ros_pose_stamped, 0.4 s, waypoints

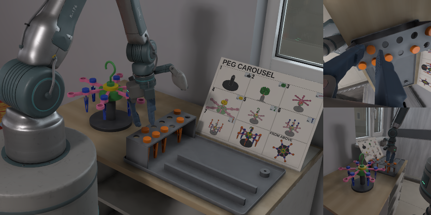R 458 -117 135, 9 -9 -99, 70 -70 13, 33. Base. Camera -744 -704 835, 82 37 -44, 43 -90 3
pose: {position: {x: 0.4578, y: -0.1169, z: 0.1348}, orientation: {x: 0.923, y: 0.380, z: 0.023, w: 0.060}}
gripper: {position: 0.0326}
base: {forward: 0.0000, left: 0.0000, turn_left: 0.000}

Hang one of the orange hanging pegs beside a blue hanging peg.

pose: {position: {x: 0.4574, y: -0.1162, z: 0.1076}, orientation: {x: 0.922, y: 0.380, z: 0.023, w: 0.063}}
